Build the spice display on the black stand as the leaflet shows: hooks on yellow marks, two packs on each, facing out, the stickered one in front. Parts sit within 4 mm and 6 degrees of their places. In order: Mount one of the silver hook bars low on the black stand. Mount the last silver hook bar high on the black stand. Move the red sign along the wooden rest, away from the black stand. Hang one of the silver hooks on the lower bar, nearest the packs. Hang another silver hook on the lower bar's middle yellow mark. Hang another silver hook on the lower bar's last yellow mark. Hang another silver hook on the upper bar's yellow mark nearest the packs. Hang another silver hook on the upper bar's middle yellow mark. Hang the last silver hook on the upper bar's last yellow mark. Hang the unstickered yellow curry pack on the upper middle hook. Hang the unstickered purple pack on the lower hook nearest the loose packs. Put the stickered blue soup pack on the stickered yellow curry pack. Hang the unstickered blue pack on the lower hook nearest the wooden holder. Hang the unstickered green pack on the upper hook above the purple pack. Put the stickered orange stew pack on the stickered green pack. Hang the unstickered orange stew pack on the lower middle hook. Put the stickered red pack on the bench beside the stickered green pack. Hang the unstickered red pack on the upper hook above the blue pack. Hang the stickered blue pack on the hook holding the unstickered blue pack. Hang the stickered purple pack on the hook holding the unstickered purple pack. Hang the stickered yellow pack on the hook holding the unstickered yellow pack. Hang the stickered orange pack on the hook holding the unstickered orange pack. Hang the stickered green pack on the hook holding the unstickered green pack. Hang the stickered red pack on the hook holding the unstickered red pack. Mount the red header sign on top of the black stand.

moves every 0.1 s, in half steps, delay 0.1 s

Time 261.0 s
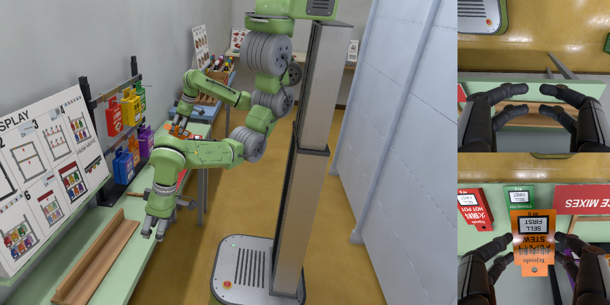C528 R445639566464593505489500401065t519460646i518541646m482541646r482460646e542601564 L457646403483599502487500401015t518515630i518485631m482485631r482516631e518601457

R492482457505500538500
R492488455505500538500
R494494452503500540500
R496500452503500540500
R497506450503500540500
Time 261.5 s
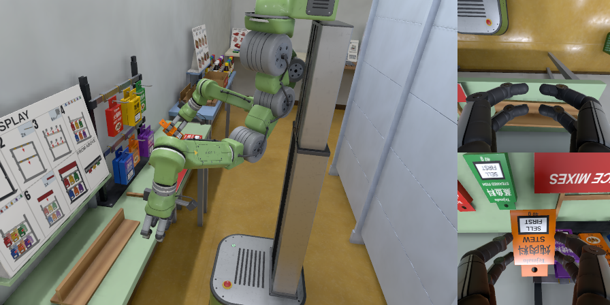C528 R441636553431572509488501401065t519460646i518541646m482541646r482460646e556604568 L457646403483599502487500401015t518515630i518485631m482485631r482516631e518601457

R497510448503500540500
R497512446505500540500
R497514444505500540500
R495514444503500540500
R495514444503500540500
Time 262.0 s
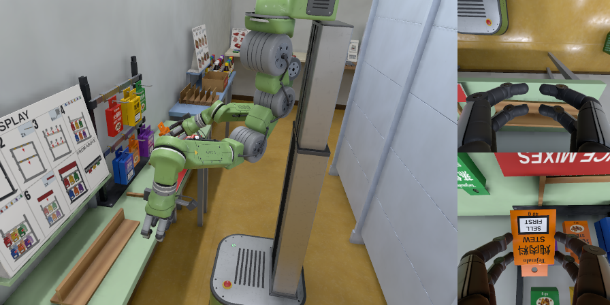C528 R440638540412546512487501401065t519460646i518541646m482541646r482460646e557608577 L457646403483599502487500401015t518515630i518485631m482485631r482516631e518601457

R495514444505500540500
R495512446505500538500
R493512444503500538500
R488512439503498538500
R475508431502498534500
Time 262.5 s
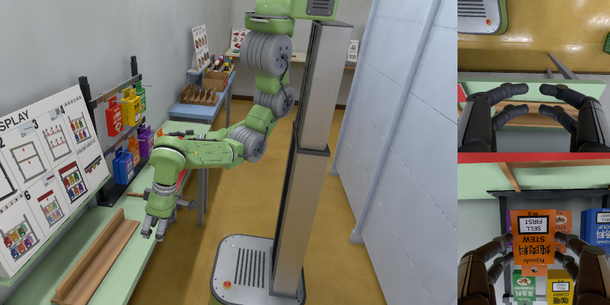C528 R437641524402513513487500401065t519460646i518541646m482541646r482460646e547614573 L457646403483599502487500401015t518515630i518485631m482485631r482516631e518601457

R460506429503500526500
R460502441502500514500
R468500460
R483500482
hold
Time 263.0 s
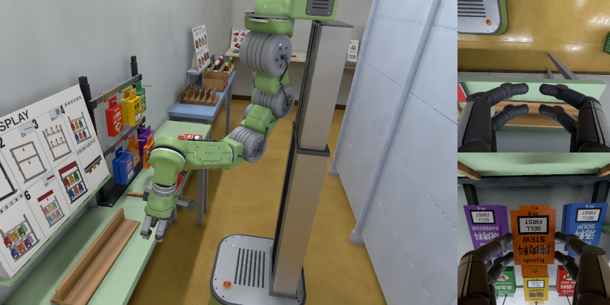C528 R428641510401500513487500401065t519460646i518541646m482541646r482460646e535615559 L457646403483599502487500401015t518515630i518485631m482485631r482516631e518601457

hold
hold
R496498501496498499500
R486498502494496497500
R474502505496498497500
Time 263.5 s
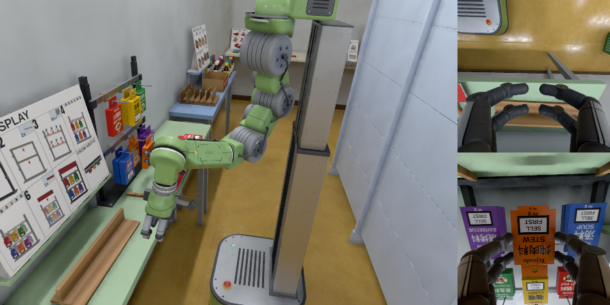C528 R427641511401502511488498401065t519460646i518541646m482541646r482460646e536615560 L457646403483599502487500401015t518515630i518485631m482485631r482516631e518601457

R467504506
R467502506
R471500506
R480500505
R488500504
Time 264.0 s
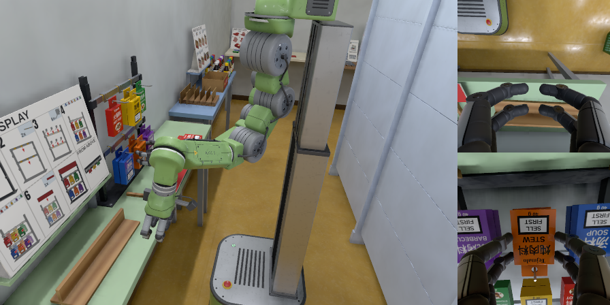C528 R418642512401503511488498401065t519460646i518541646m482541646r482460646e532615556 L457646403483599502487500401015t518515630i518485631m482485631r482516631e518601457

R496502503
R500504502
R502504502
hold
hold
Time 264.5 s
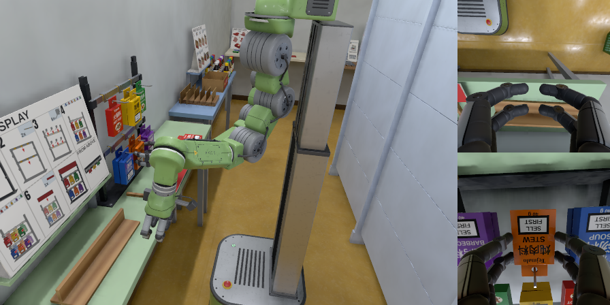C528 R418643512401503511489498401065t519460646i518541646m482541646r482460646e531615556 L457646403483599502487500401015t518515630i518485631m482485631r482516631e518601457

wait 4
R502496502
hold
hold
hold
Rt500507499i500490499m500490499r500511499
Rt500501500i500499500m500499500r500501500
Rt500499500i500501500m500501500r500499500
Rt500498500i500501500m500501500r500499500
Rt500498500i500501500m500501500r500498500
Rt500498500i500502500m500502500r500498500
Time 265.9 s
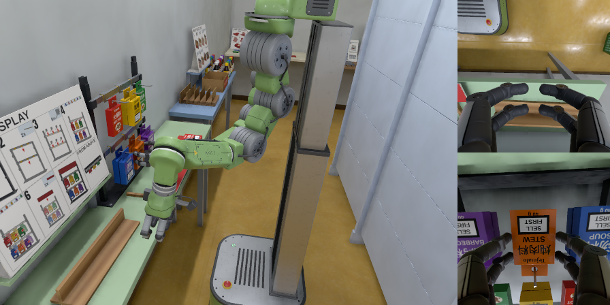C528 R418643512401503511489498401071t519457646i518544646m482543647r482457646e531615556 L457646403483599502487500401015t518515630i518485631m482485631r482516631e518601457

Rt500494500i500506500m500506500r500494500
Rt500495500
Ri500503500m500503500r500496500
hold
R514500502
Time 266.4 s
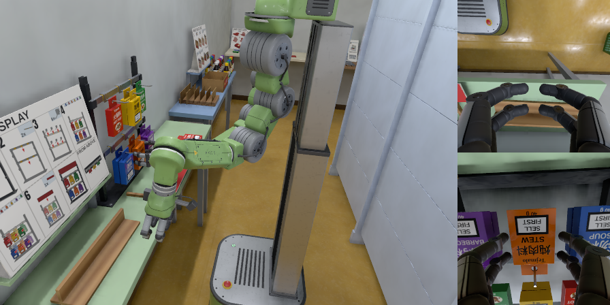C528 R418643512401503511489498401081t519451646i518548646m482548647r482452646e531615556 L457646403483599502487500401015t518515630i518485631m482485631r482516631e518601457

R536500499
R561498506
R580498522499500496500
R571500545498500488500
R543502563497500476500
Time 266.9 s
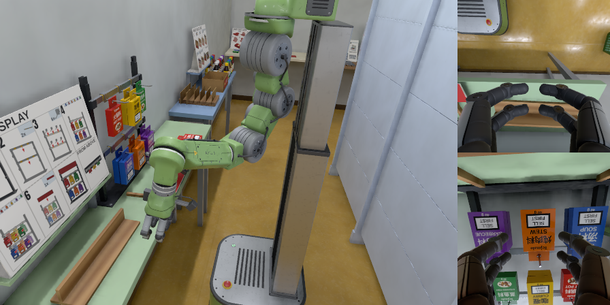C528 R433644518401510511489498401081t519451646i518548646m482548647r482451646e541615566 L457646403483599502487500401015t518515630i518485631m482485631r482516631e518601457

R520504572496500466500
R507504570497500462500
R503502566497500462500
R501502566497500462500
R503502566497500464500
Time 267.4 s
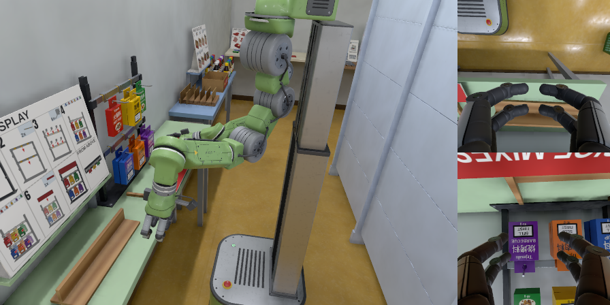C528 R435646536410543510488498401081t519451646i518548646m482548647r482451646e553611574 L457646403483599502487500401015t518515630i518485631m482485631r482516631e518601457

R503502566497500464500
R501502566495500462500
R501502566495500462500
R502504562497500462500
R504506558497500462500
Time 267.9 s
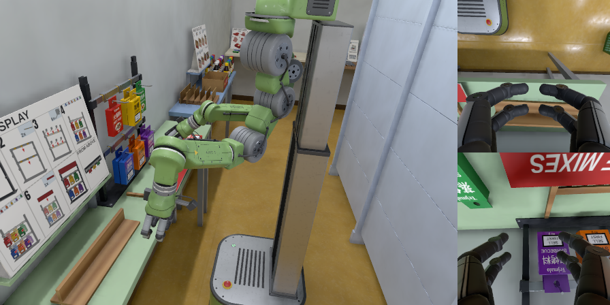C528 R436647552427568508488499401081t519451646i518548646m482548647r482451646e555607569 L457646403483599502487500401015t518515630i518485631m482485631r482516631e518601457

R505504554497500460500t500501500i500499500m500499500r500501500
R507500550497500460500
R510500543497500462500
R513500537497500462500
R518500530497500460500e439494496 Le500498500
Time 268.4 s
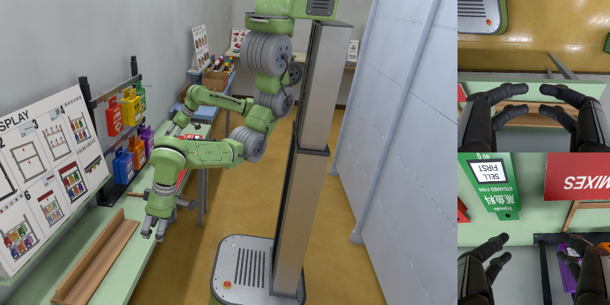C528 R438648564455589504489499401080t519452646i518548646m482548647r482452646e543604564 L457646403483599502487500401015t518515630i518485631m482485631r482516631e518601457

R521498523497500460500
R525498519497500460500
R526498515497500460500
R531502518497500464500
R538510529498500466500
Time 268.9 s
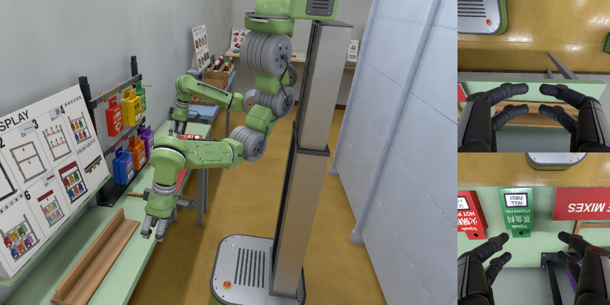C528 R446649569487599501490500401080t519452646i518548646m482548647r482452646e529600564 L457646403483599502487500401015t518515630i518485631m482485631r482516631e518601457

R539516537499500474500
R533518536498500486500
R522514525
R510506513
hold
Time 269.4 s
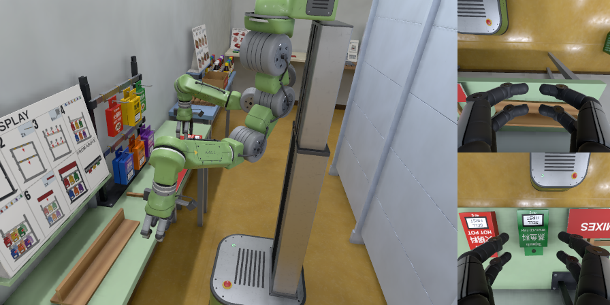C528 R452652576499600499490499401080t519452646i518548646m482548647r482452646e529600565 L457646403483599502487500401015t518515630i518485631m482485631r482516631e518601457

hold
R502500500
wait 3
R502500500
hold
hold
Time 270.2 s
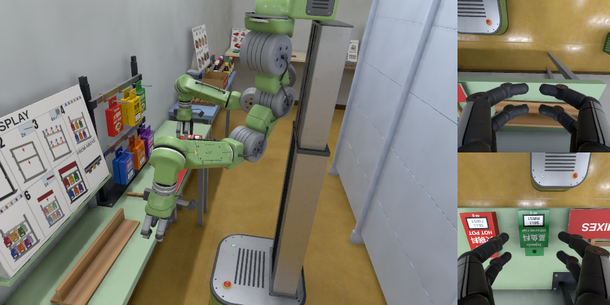C528 R452652576499600500489500401080t519452646i518548646m482548647r482452646e528600565 L457646403483599502487500401015t518515630i518485631m482485631r482516631e518601457

hold
R502522502
R500548502
R498562500500502498500
R498560500
R500548500
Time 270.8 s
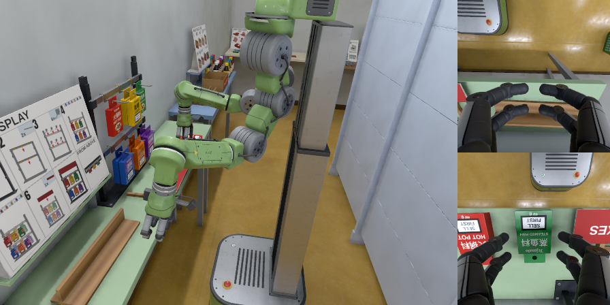C528 R452663576501600500489500401080t519452646i518548646m482548647r482452646e527603566 L457646403483599502487500401015t518515630i518485631m482485631r482516631e518601457

R502534500
R502516500
hold
hold
Rt500502500i500497500m500497500r500503500
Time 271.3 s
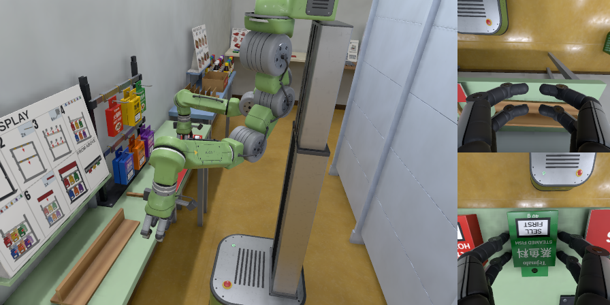C528 R452669576501600500489500401080t519452646i518548646m482548647r482452646e528604565 L457646403483599502487500401015t518515630i518485631m482485631r482516631e518601457

Rt500508500i500495500m500495500r500505500
Rt500509500i500494500m500495500r500505500
R502500502t500503500i500495500m500495500r500505500
Rt500499500i500499500m500499500r500505500
Rt500501500i500499500r500501500
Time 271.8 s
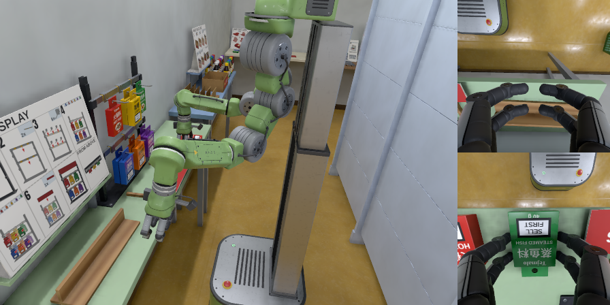C528 R452669576501600500489500401068t519459646i518543646m482543646r482459646e528604565 L457646403483599502487500401015t518515630i518485631m482485631r482516631e518601457

Rt500508499i500490499m500490499r500509499
Rt500515498i500480497m500480497r500519497
R502496500t500518498i500473496m500474496r500526496
R502476500t500517497i500475496
R500452500r500524496
R494424501502500502500t500515497i500477496m500478496r500522496
R490408499501500504500t500514498i500478497m500479497r500521497
R485406492502500516500i500479497r500520497
